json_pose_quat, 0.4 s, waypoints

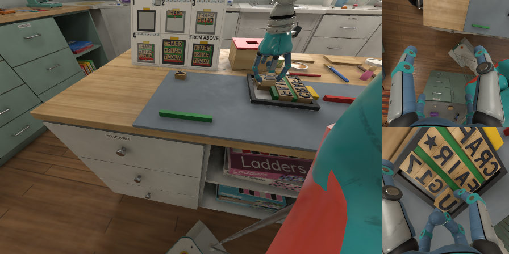R 294 -523 69, -11 -9 -99, -60 80 0, 68, tips 0 -98 105, 30 0 126, 0 -17 79, -19 0 125. L 488 63 540, -1 0 -100, 0 -100 0, 126, tips 0 73 123, 73 0 123, 0 -73 123, -73 0 123. Base. Head -42 45. Camera 137 -54 274, 53 -47 -71, -67 -74 0
{"right": {"position": [0.294, -0.523, 0.069], "rotation": [0.067, 0.314, -0.947, 0.024], "gripper": 0.068, "thumb": [0.000, -0.098, 0.105], "index": [0.030, 0.000, 0.126], "middle": [0.000, -0.017, 0.079], "ring": [-0.019, 0.000, 0.125]}, "left": {"position": [0.488, 0.063, 0.540], "rotation": [0.000, -1.000, -0.001, 0.003], "gripper": 0.126, "thumb": [0.000, 0.073, 0.123], "index": [0.073, 0.000, 0.123], "middle": [0.000, -0.073, 0.123], "ring": [-0.073, 0.000, 0.123]}, "base": [0.000, 0.000, 0.000], "head": [-0.732, 0.784]}

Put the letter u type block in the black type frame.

{"right": {"position": [0.296, -0.522, 0.066], "rotation": [0.077, 0.314, -0.946, 0.024], "index": [0.015, 0.000, 0.122], "ring": [-0.002, 0.000, 0.117]}}
